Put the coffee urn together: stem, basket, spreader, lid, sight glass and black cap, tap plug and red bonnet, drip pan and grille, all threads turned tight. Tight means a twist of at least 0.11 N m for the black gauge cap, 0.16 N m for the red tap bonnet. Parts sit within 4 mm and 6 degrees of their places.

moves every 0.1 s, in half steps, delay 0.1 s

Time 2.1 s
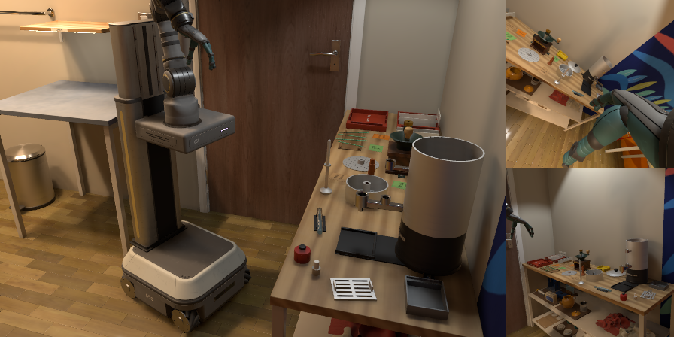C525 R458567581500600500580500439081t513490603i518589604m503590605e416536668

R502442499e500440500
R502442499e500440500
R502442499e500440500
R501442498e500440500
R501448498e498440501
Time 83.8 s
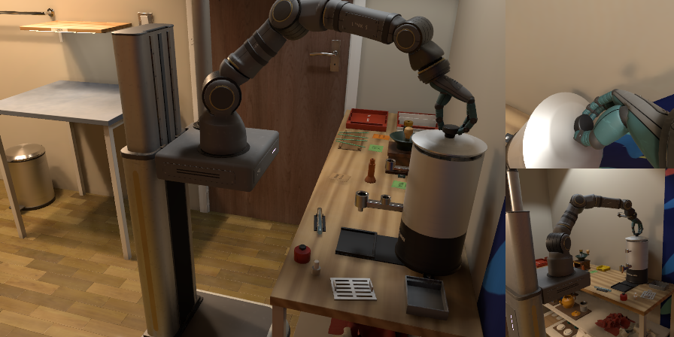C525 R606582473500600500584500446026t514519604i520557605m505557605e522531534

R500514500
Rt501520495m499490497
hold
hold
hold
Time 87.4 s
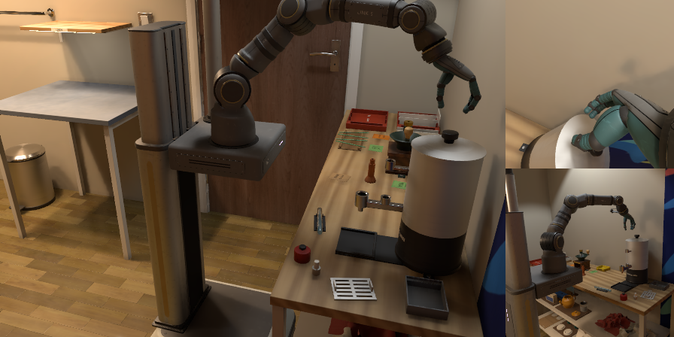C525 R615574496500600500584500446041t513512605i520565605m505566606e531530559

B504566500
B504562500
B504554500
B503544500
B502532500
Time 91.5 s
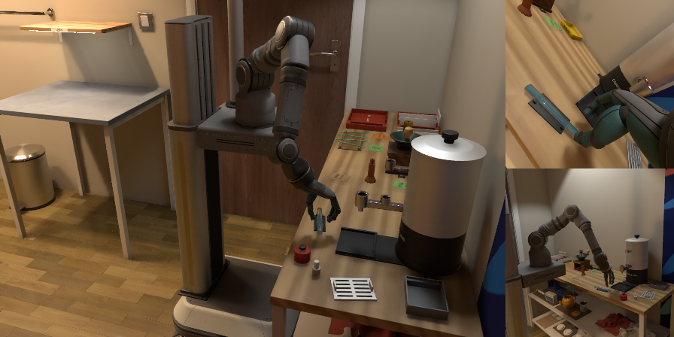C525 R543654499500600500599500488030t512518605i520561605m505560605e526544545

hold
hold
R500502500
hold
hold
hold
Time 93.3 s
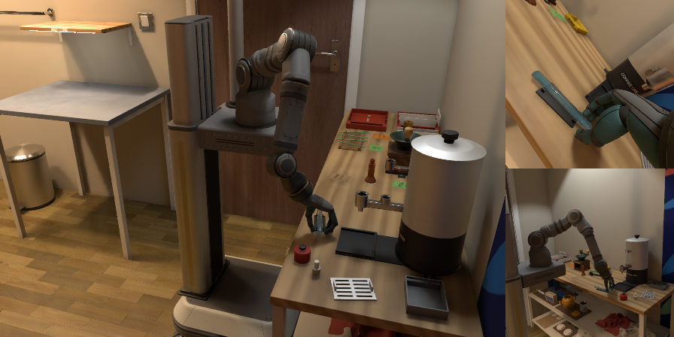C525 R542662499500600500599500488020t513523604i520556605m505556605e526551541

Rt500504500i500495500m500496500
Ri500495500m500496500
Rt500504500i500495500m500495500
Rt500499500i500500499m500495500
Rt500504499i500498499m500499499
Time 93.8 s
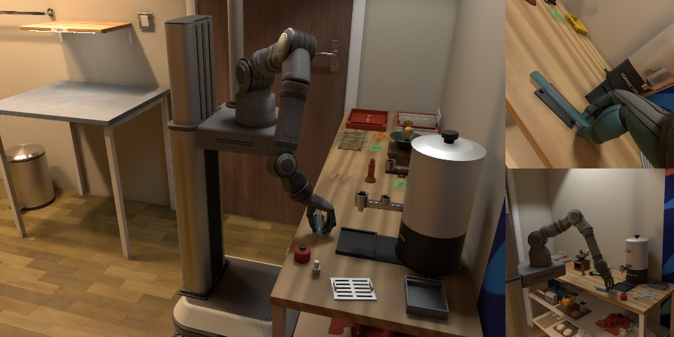C525 R542662499500600500599500488011t513526605i520550606m505550606e526551541

Rt501510497i499495498m500498498
Rt502516495i499493498m500496497
Rt502516495i498492498m499494498
hold
R500498500t501514495m499494497
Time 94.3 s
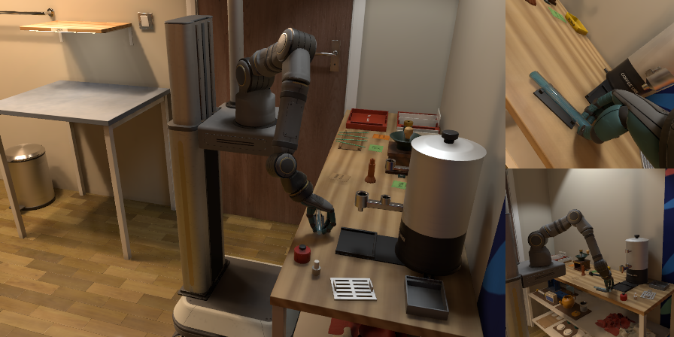C525 R542662499500600500599500488009t513528604i520550605m506550605e526551541

R500494500
R500480500i499492497
R502460499498500501500
R508434498489494499500
R514412496481488497500
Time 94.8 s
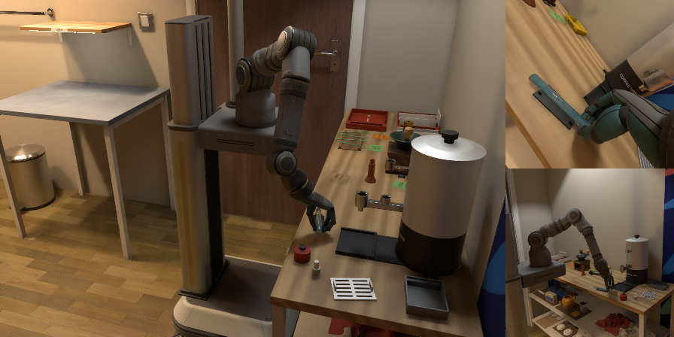C525 R542659499500600500599500488009t512528604i520549606m505550605e526547543

R523394494470480496500
R531386492464476495500
R540382487462472496500
R545382484460472496500
R553382482459470494500
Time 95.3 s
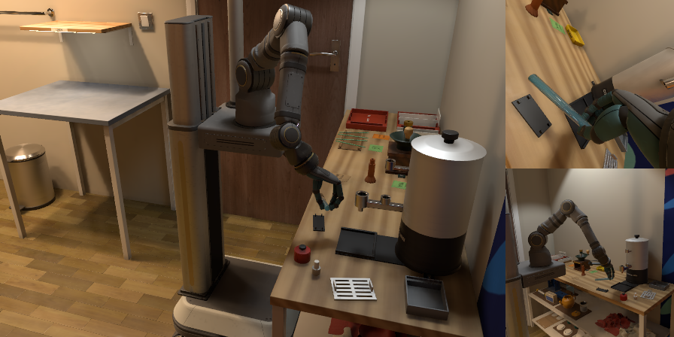C525 R546641497503598482600497500009t512528604i520549606m505550605e524535552

R555382481457470495500
R558382478457470495500
R560382478457472495500
R560384476457472495500
R562384475457472495500
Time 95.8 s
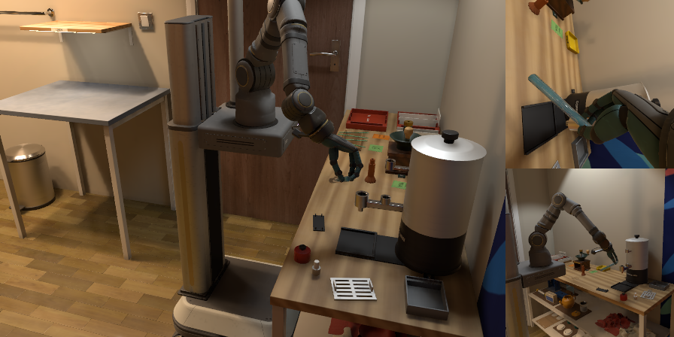C525 R557619492512590457598497521009t512528604i520549606m505550605e520525563

R562386475457470495500
R562388475457470495500
R560390476457470493500
R558396476459472493500
R551412480463476493500
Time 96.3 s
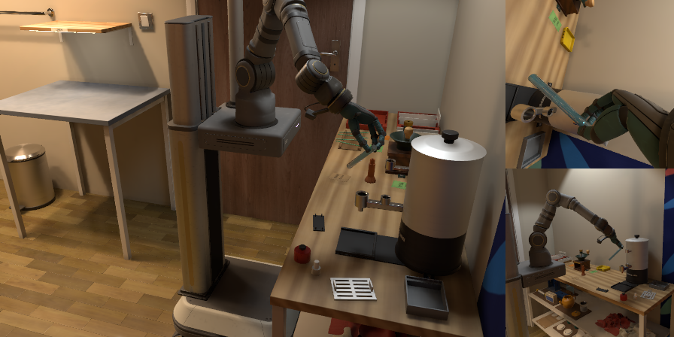C525 R570594486527572436591503541009t512528604i520549606m505550605e517520570

R543428482470480496500
R536444486474482497500e491498498
R530456488479484497500e467498484
R524466489481486497500e443498472
R520470490482488496500e429502465
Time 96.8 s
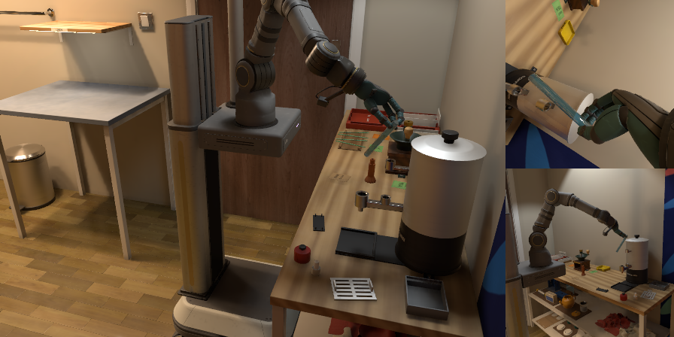C525 R578582484537559428586508551009t512528604i520549606m505550605e515520570

R518468491482488496500e426504464
R519468493482488496500e433508466
R519468493482490496500e442510470
R521476492481486497500e435522458
R523478492476482494500e420538443
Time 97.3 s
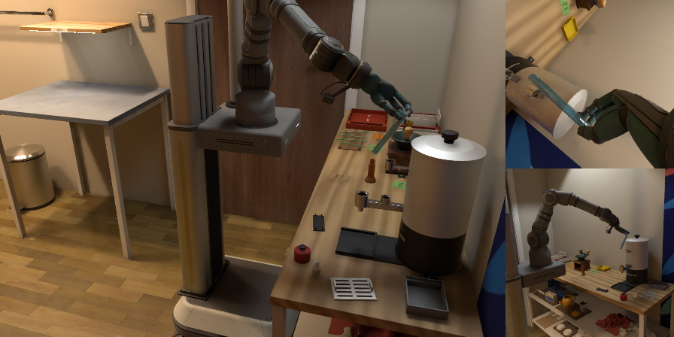C525 R581577482544550425581514556009t512528604i520549606m505550605e501521562

R523480492471480493500e414550436
R520480490471482491500e422552440
R514484492475486492500e439546452
R509498495e460536465
R506508498e473528476
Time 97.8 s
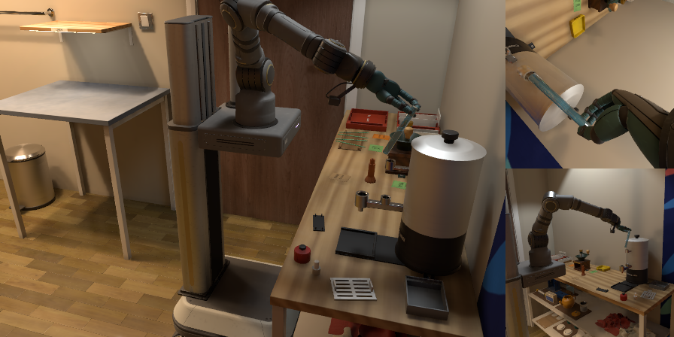C525 R585574480553537423576520562009t512528604i520549606m505550605e489528553

R504512499e483520484
R502510499e489514489
Re491510490
hold
hold
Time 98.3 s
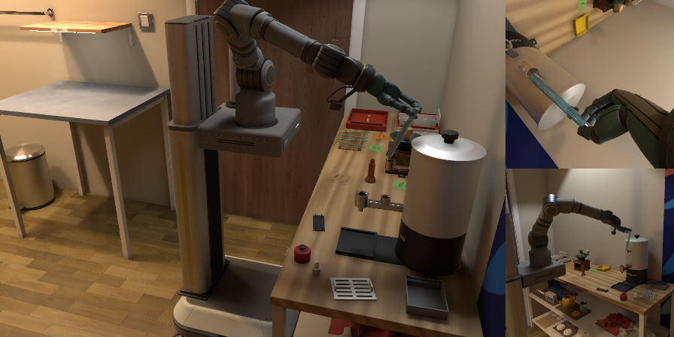C525 R586575480555533423575522563009t512528604i520549606m505550605e485532550

hold
hold
R502500501
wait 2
Ri499492497m500495498
hold
R502500501
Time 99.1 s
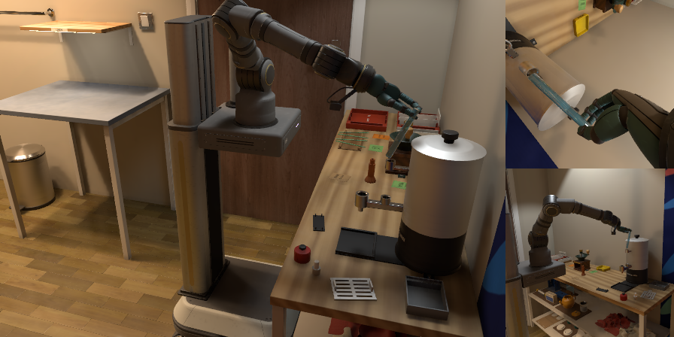C525 R586575480555533423575522563009t512528604i520549605m505550605e485533549

hold
hold
R504506501e494512491
R509512502
R511518503
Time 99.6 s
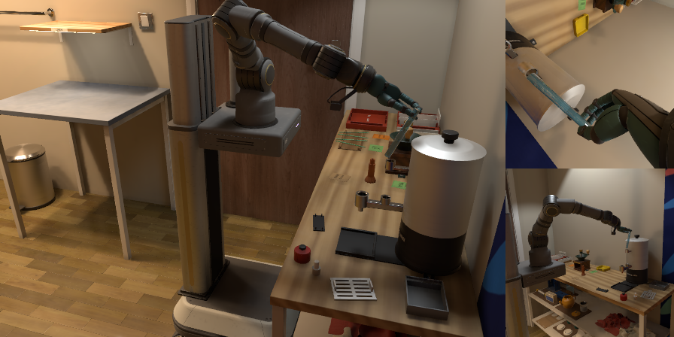C525 R586576480555533423575522563009t512528604i520549605m505550605e485534549

R513518503
R516514500e502516485
R516510500499500498500e500520484
R508506500498500492500e480534479
R494502502495500483500e452552476
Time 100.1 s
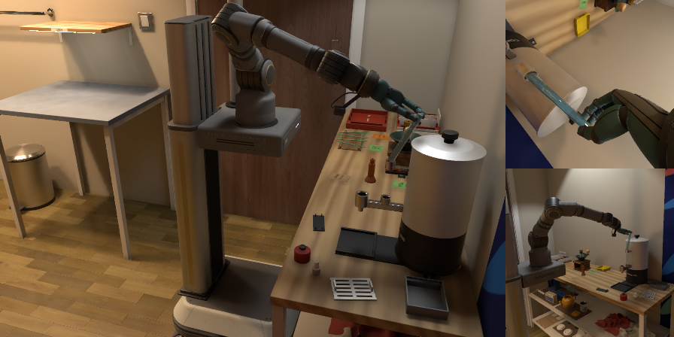C525 R589579480555533423575521563009t512528604i520549605m505550605e485536546

R477500506492500471500
R463498508490500461500
R455496510488500456500
R453496511488500456500
R459496509490500461500t503515495i498492497
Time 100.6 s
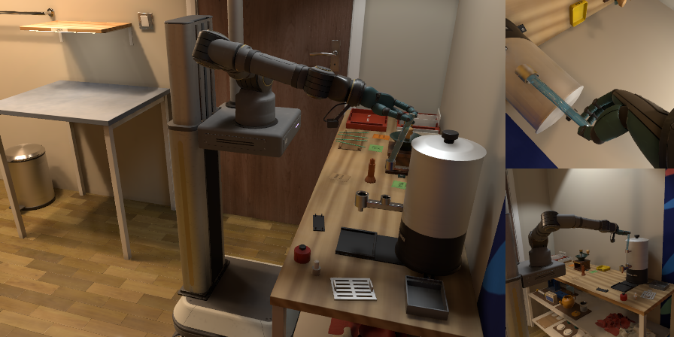C525 R584579482560518422578509562009t512528604i520549605m505550605e471551541

R469496506492500469500
R479498506494500479500
R488502503
R494502502
R496504501
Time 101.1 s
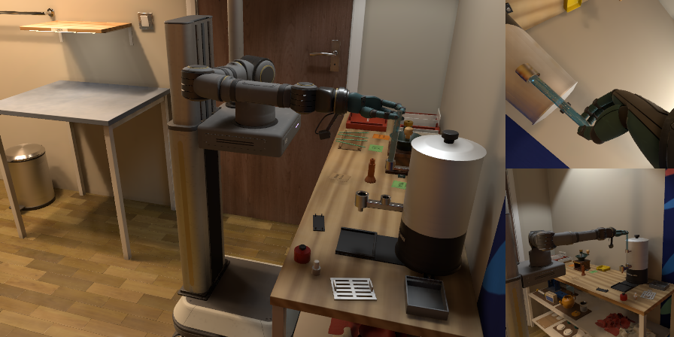C525 R578578483562503422579498562009t512528604i520549605m505550605e461574541

R498502501
hold
hold
hold
R502514499e501518498
R502532499e499534498
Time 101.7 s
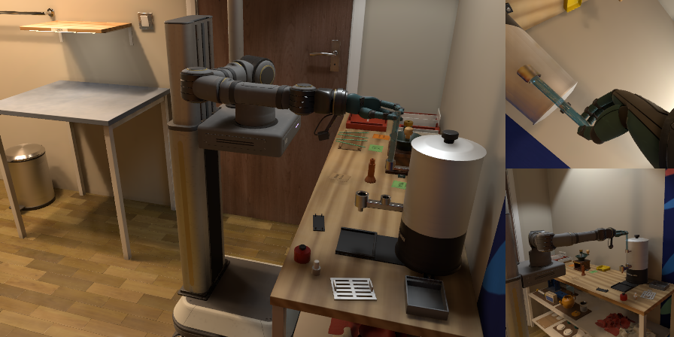C525 R578578483562503422578498562009t512528604i520549605m505550605e460574542

R502558499e502558499
R502578499e502574501
R502582501e502580506
R502578501e504574507
R502564501e506560507
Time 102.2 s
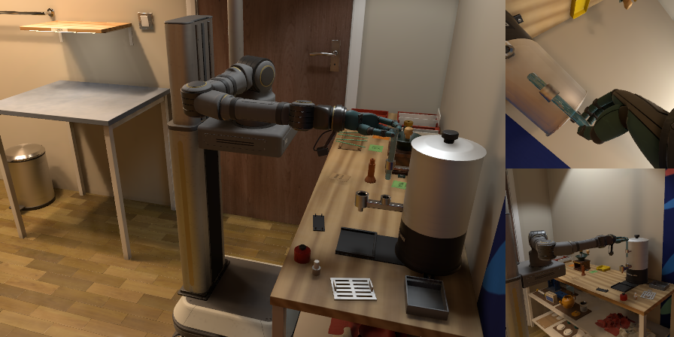C525 R578590483562503422578498562009t512528604i520549605m505550605e460584542

R502548499e504546507
R502532499501500502500e503532505
R502520499
hold
R502506499
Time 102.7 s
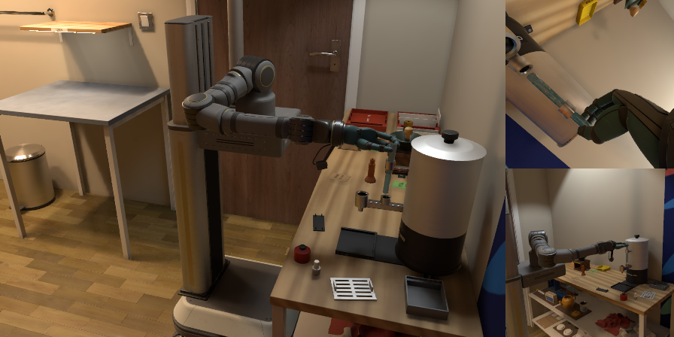C525 R578598483562504422579498562009t512528604i520549605m505550605e461594543

hold
hold
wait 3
R498502501498500494500e503532510
R496502501499500490500e504550515
R496506501499500490500
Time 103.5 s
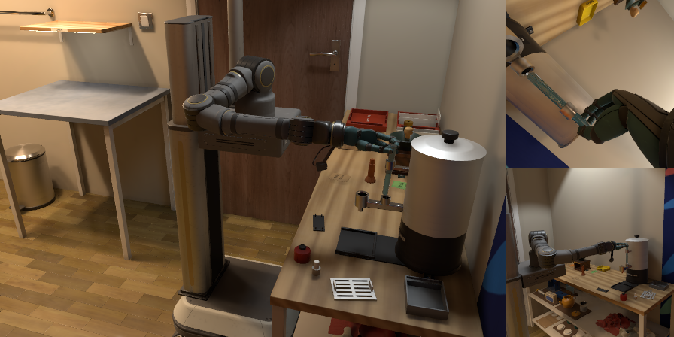C525 R578598483562503422578498562009t512528604i520549605m505550605e461595543

R500506500
R502510499
R502512499
R502512499
R500510500
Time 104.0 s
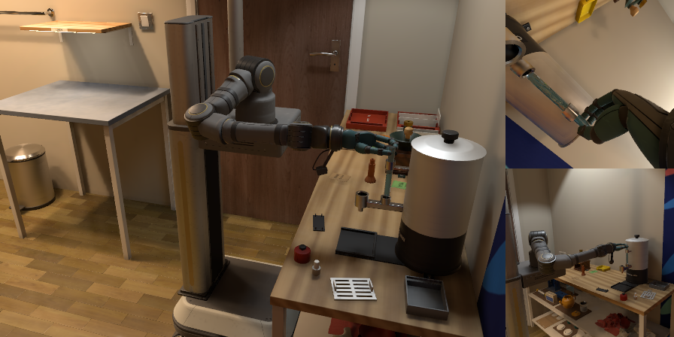C525 R578600483562500422578495562009t512528604i520549605m505550605e462602545

R500508500
R500506500
R502504499
hold
hold
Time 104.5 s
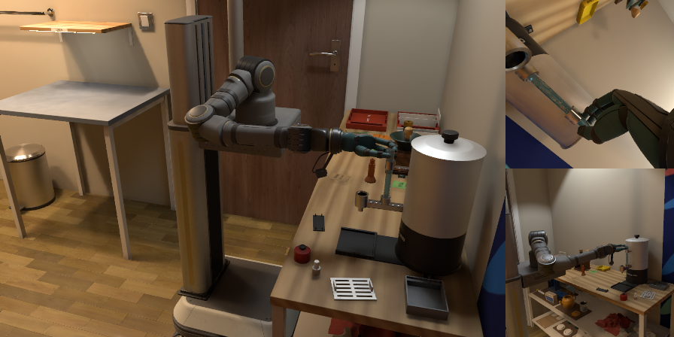C525 R577601483562500422578495562009t512528604i520549605m505550605e462603546

hold
Rt503511497i499493498m500496499
Rt501504499i500498499m500498499
Rt500499500i500501500m500501500
Rt500499500i500501500
Rt500498500i500502500m500502500
Rt500498500i500502500m500503500
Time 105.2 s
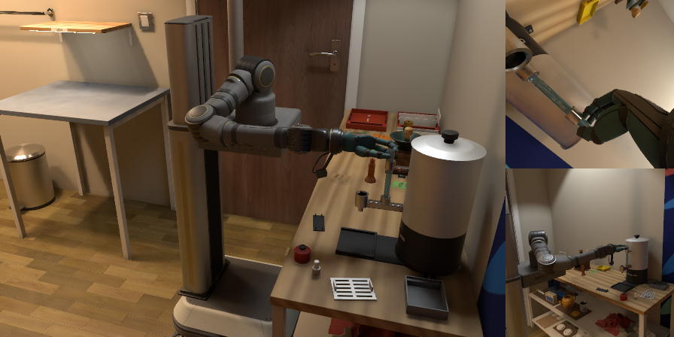C525 R577601483562500422578495562013t512526605i520551606m505552605e462603546

Rt500495500i500507500m500506500
Rt500495500i500507500
Rm500504500
hold
hold
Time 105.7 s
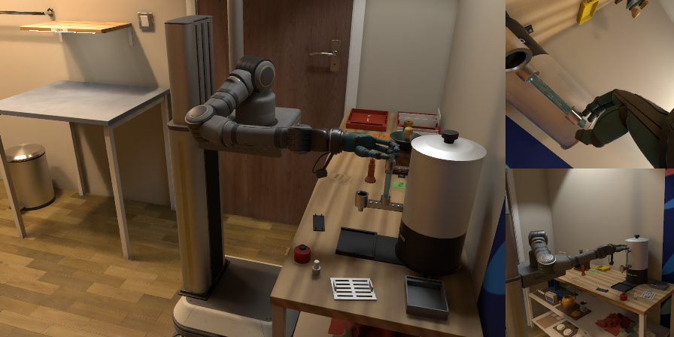C525 R577601483562500422578495562025t512520605i520558606m505558605e462603546

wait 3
R496484507
R492468517502502499500t501498500i500502500m500502500
R491458544511506501500t501492500i500508500m500508500
R496458571522510504500t500490500i500510500m500510500
R518472599533514508500t500492500
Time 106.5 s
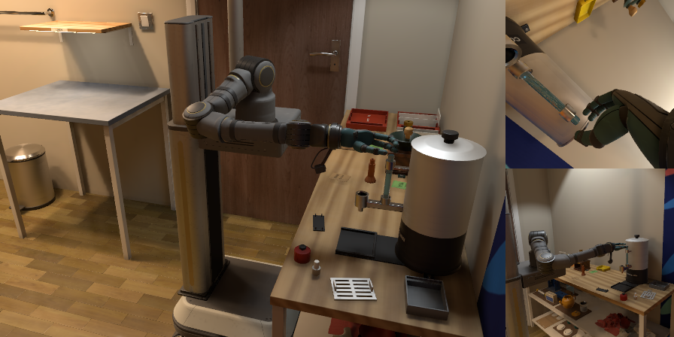C525 R576598485561501421579494561030t513518605i520561606m505561605e460600546

R541486615540516510500
R564502623544518511500
R579512626544518511500
R588520625542520509500
R592522624540518510500e629392465
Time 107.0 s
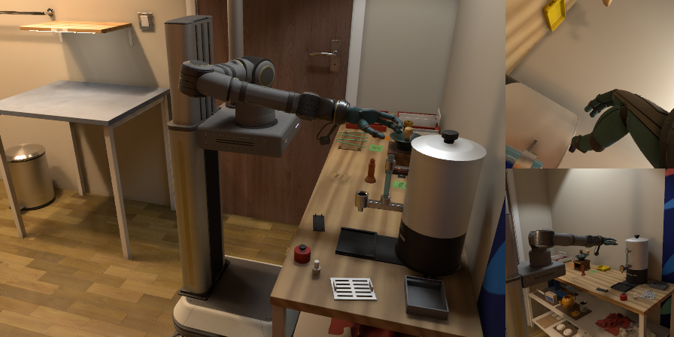C525 R585596508552527419586484549046t513510605i520569606m505569605e466562540

R593522622538518510500e639422469
R593522622536516511500e646448473
R595522621536516509500e651466478
R597524621536516509500e655484485
R597524621536516509500e656498495
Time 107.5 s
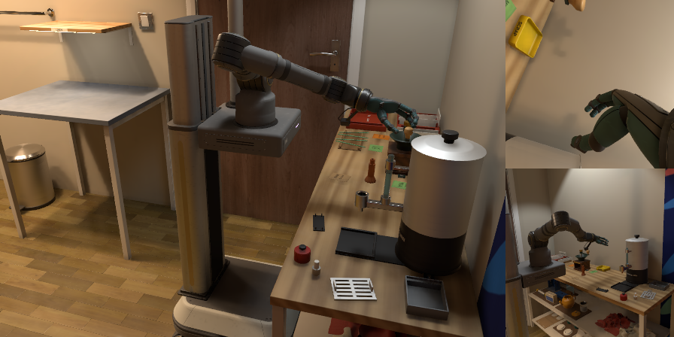C525 R603601531540550423592478534046t513510605i520569606m505569605e493551535

R597526621536516509500e654510504
R595526623536514509500e654520517
R595528623535514507500e650528526
R595528623535514507500e645534538
R593530622535516507500e637540548
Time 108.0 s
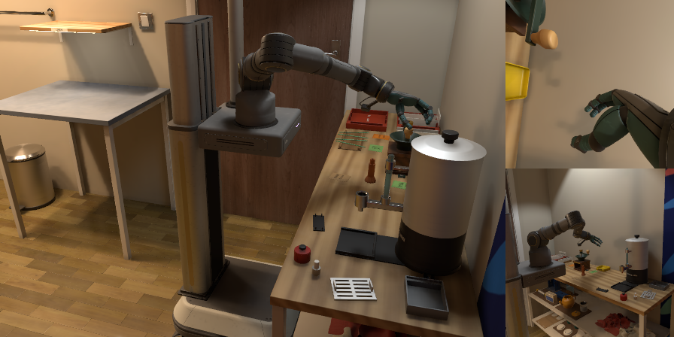C525 R619606552530567432595477520046t513510605i520569606m505569605e517553536

R593530622536516509500e630544558
R591532623536516509500e622548569
R589534623535514507500e614550577
R585538624535514507500e603552584
R581542623535516507500e596552594
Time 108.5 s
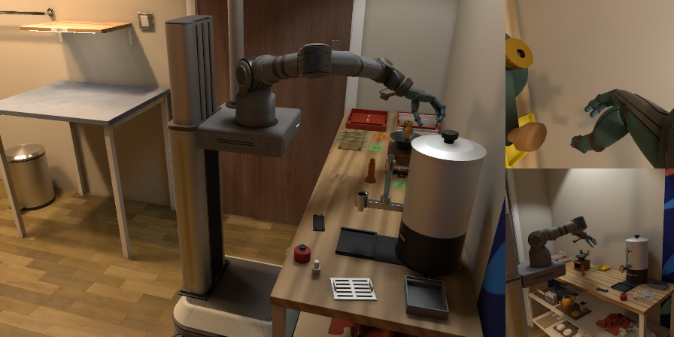C525 R636612575520582447598480505046t513510605i520569606m505569605e542561547

R577548622535516507500e588556603
R568556622537518507500e574556604
R559566621539518506500e564560607
R546582616541518506500e549566599
R535596607541518507500
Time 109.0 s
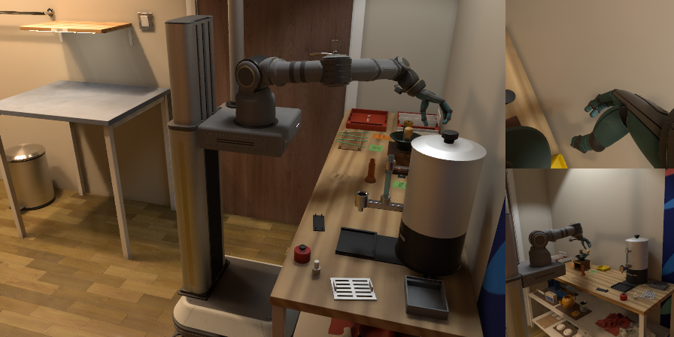C525 R650622599510593466598486489046t513510605i520569606m505569605e558572566

R526614588541518507500
R518622568541520507500
R511616547537518507500
R505600528531514506500
R504574514521508503500
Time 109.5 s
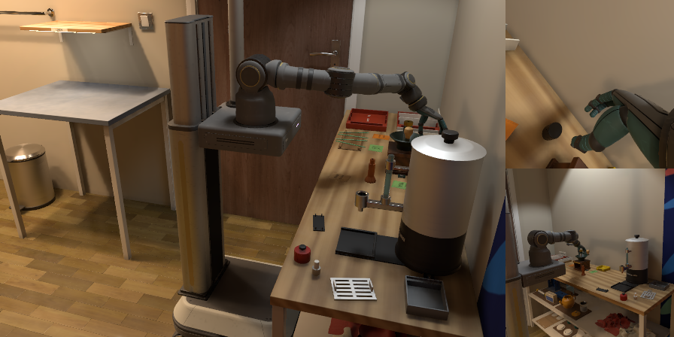C525 R656645618501600493596497473046t513510605i520569606m505569605e564586584

R501550504
R501530502
R500518500
hold
hold
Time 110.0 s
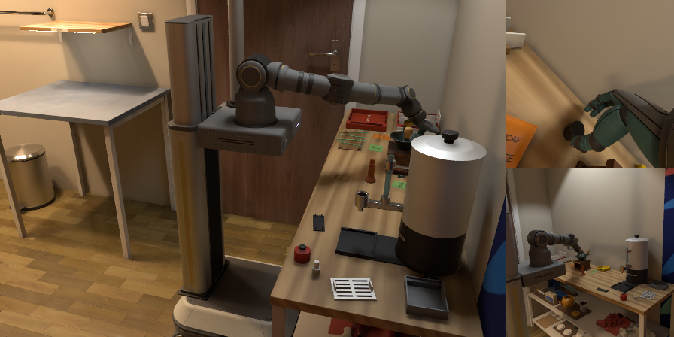C525 R656654619500600500596500471046t513510605i520569606m505569605e563590585

R499500498
hold
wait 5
R497498497
hold
hold
